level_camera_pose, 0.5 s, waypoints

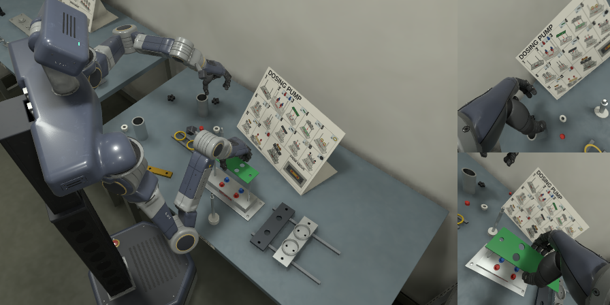R 6 1051 768, 2 100 0, 65 -1 76, 53, tips 15 11 124, 21 80 125, 4 79 125, -12 79 122, -28 75 109. L -51 1009 1073, -1 100 0, -89 -1 -45, 62, tips 15 -8 125, 24 -85 125, 7 -85 125, -10 -41 66, -22 -39 59. Base. Camera 2123, 0 79 61, 100 0 0
R502763442502600500565499576053t500500500i500500500m500500500r500500500l500500500 L487752518499600500411499455062t500500500i500500500m500500500r500500500l500500500 B500500500

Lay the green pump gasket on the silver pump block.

R502766442502600500565499576039t500516498i500492499m500494499r500498500 L487752518499600500410499456061
